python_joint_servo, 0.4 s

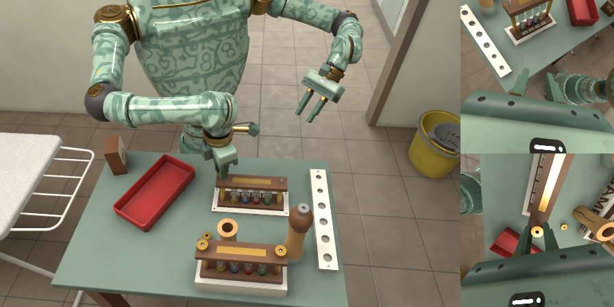R joints 86 23 -76 79 -142 122 -78, 532 -119 153, 0 0 -100, 100 0 0, 23. L joints 59 57 -50 111 -108 83 -54, 461 182 173, 16 -62 -77, -97 -26 0, 33. Torso joints 402. Base. Camera 1024 -295 808, -61 25 -75, 41 91 -3
right.servo_j([1.503, 0.394, -1.335, 1.381, -2.480, 2.137, -1.354])
right.gripper.move(0.023)
left.servo_j([1.031, 0.999, -0.871, 1.945, -1.891, 1.448, -0.943])
left.gripper.move(0.033)
torso.move(0.402)
base.move(0.000, 0.000, 0.000)

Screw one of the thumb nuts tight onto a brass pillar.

right.servo_j([1.489, 0.392, -1.337, 1.376, -2.482, 2.122, -1.349])
right.gripper.move(0.020)
left.servo_j([1.032, 0.998, -0.872, 1.943, -1.891, 1.448, -0.944])
